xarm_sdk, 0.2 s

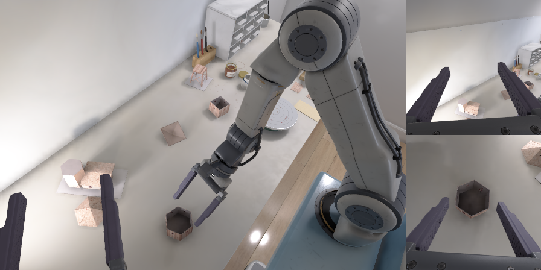R 586 -34 849, 15 60 -79, 97 -24 0, 80. L 615 185 1236, 80 -60 -7, -60 -80 4, 80. Camera 434 219 1530, 31 -54 -78, -80 -59 10
right.set_servo_cartesian([586.0, -34.3, 848.7, -179.7, -38.1, 75.7])
right.set_gripper_position(850)
left.set_servo_cartesian([614.7, 185.1, 1236.3, 153.0, -85.5, -9.7])
left.set_gripper_position(850)

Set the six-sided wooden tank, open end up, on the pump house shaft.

right.set_servo_cartesian([587.8, -26.1, 841.8, -180.2, -36.3, 76.2])
left.set_servo_cartesian([614.5, 185.1, 1236.5, 152.9, -85.5, -9.6])
